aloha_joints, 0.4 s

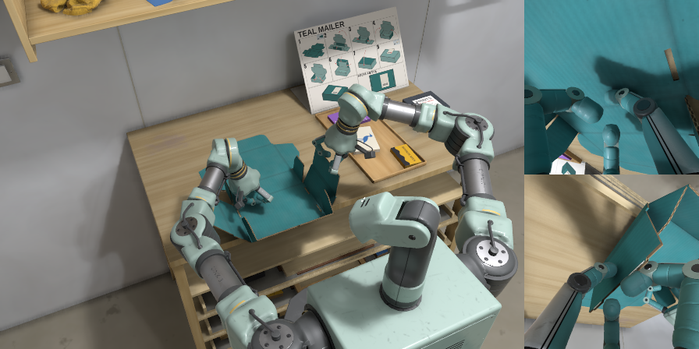R joints 96 40 -84 93 -119 103 113, 569 -183 126, 18 18 -97, 0 98 18, 10, tips 0 -1 147, 17 10 108, -16 9 108. L joints 80 12 -74 54 -121 98 99, 634 20 13, 1 -35 -94, 1 94 -35, 10, tips 0 -1 144, 16 -10 108, -16 -10 108. Torso joints 307. Base. Camera -318 356 1061, 69 -26 -68, -39 -92 -5
[1.398, 0.204, -1.287, 0.945, -2.109, 1.717, 1.732, 0.07, 0.000, -0.001, 0.144, 0.016, -0.010, 0.108, -0.016, -0.010, 0.108, 1.679, 0.690, -1.465, 1.618, -2.083, 1.803, 1.965, 0.07, 0.000, -0.001, 0.147, 0.017, 0.010, 0.108, -0.016, 0.009, 0.108, 0.307, 0.000, 0.000, 0.000]

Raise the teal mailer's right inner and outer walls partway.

[1.387, 0.199, -1.297, 0.928, -2.116, 1.714, 1.725, 0.19, 0.000, 0.027, 0.156, 0.017, -0.009, 0.108, -0.016, -0.010, 0.108, 1.663, 0.489, -1.461, 1.550, -2.128, 1.793, 2.099, 0.07, 0.000, 0.002, 0.147, 0.016, 0.010, 0.109, -0.017, 0.009, 0.109, 0.307, 0.000, 0.000, 0.000]
